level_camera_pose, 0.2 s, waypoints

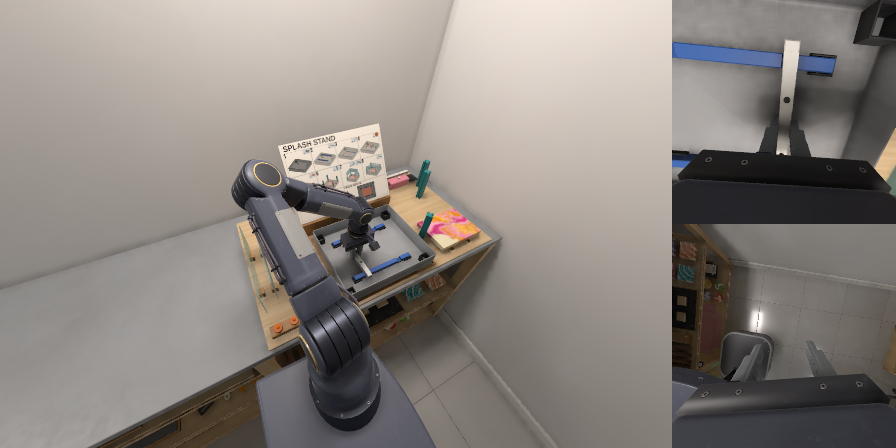R 499 470 -212, 20 97 17, 64 0 -76, 60. L 74 693 491, 0 100 0, -90 0 -44, 15. Base. Head 65 47. Camera 731, 0 73 68, 100 0 0
R625617197520597517564500424060 L518673373500600500410500456015 B500500500 E500500

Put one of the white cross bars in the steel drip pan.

R624617197 L519674373500600500410500456000
